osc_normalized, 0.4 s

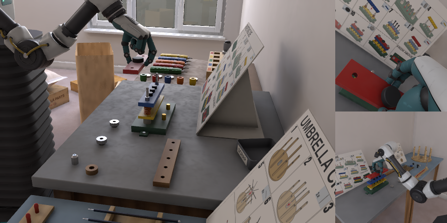R 598 -322 976, 0 0 -100, 99 -17 0, 38, tips 15 21 124, 24 74 126, 7 74 125, -10 43 56, -22 42 51. Base. Camera 675 -1300 1232, 2 92 -40, 100 -1 3

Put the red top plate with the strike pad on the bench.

[-0.245, 0.219, -0.427, 0.000, 0.000, 0.000, 0.52, 0.000, 0.000, 0.000, 0.000, 0.000, 0.000, 0.000, 0.000, 0.000, 0.000, 0.000, 0.000, 0.000, 0.000, 0.000, 0.000, 0.000, 0.000]
